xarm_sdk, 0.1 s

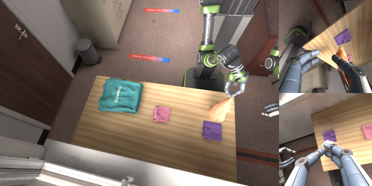R 609 -50 1178, 45 7 -89, -19 -97 -17, 0, tips 0 -6 146, 12 3 147, -12 4 148. L 623 185 1052, -9 -44 -89, 76 -61 22, 32, tips 0 25 145, 12 -24 147, -12 -24 147. Base. Camera 1071 -378 2022, -41 -19 -89, -20 97 -11
right.set_servo_cartesian([609.5, -50.4, 1178.0, -169.3, -24.9, -15.4])
right.set_gripper_position(0)
right.move_thumb(0.0, -6.4, 145.7)
right.move_index(11.5, 3.2, 147.2)
right.move_middle(-11.5, 3.6, 147.8)
left.set_servo_cartesian([622.6, 185.0, 1052.1, 166.2, 22.9, 45.6])
left.set_gripper_position(215)
left.move_thumb(0.0, 24.8, 145.5)
left.move_index(11.5, -24.1, 146.8)
left.move_middle(-11.5, -24.1, 146.8)
base.move(0.0, 0.0, 0.0)

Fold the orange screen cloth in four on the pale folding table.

right.set_servo_cartesian([601.0, -49.3, 1171.9, -174.1, -26.9, -7.8])
right.move_thumb(0.0, 7.7, 139.1)
right.move_index(11.5, -7.8, 142.3)
right.move_middle(-11.5, -9.1, 141.8)
left.set_servo_cartesian([637.7, 157.2, 1046.4, 170.8, 30.8, 49.4])
left.set_gripper_position(216)
left.move_thumb(0.0, 25.2, 145.4)
left.move_index(11.5, -24.3, 146.7)
left.move_middle(-11.5, -24.2, 146.8)
base.move(0.0, -0.2, 0.0)
